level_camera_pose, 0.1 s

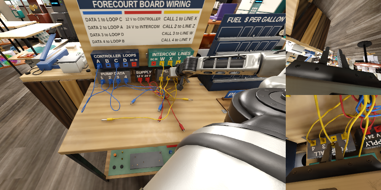R 186 354 548, -6 70 71, -100 0 -9, 12. L -512 229 17, -41 76 50, -77 0 -64, 27. Base. Head -40 43. Camera 471, 0 68 73, 100 0 0
R546588387494570571400500491012 L372557254459576550423500436027 B500500500 E500500

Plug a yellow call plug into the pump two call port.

R546589387494570571400500491000
